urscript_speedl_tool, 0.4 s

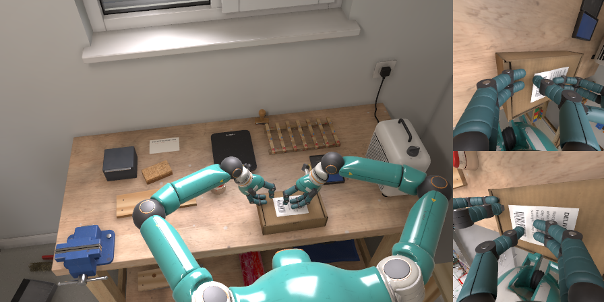R 176 1226 772, -51 86 -6, 85 51 11, 14, tips 0 -15 146, 12 16 146, -12 16 147. L 95 1229 797, 51 86 7, 85 -52 12, 11, tips 0 16 145, 12 -12 146, -12 -14 146. Base. Camera 2194, -3 77 64, 100 4 0

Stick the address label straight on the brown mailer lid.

speedl(in_tool([-0.001, -0.084, 0.051, 0.00, 0.00, 0.00]), a=5) # right
rq_move(219) # right
set_thumb([0.000, 0.000, 0.000]) # right
set_index([0.000, -0.003, 0.000]) # right
set_middle([0.000, -0.005, -0.004]) # right
speedl(in_tool([0.000, 0.000, 0.000, 0.00, 0.00, 0.00]), a=5) # left
rq_move(225) # left
set_thumb([0.000, 0.000, 0.000]) # left
set_index([0.000, -0.006, 0.002]) # left
set_middle([0.000, 0.000, 0.000]) # left
set_base([0.000, 0.000, 0.000])
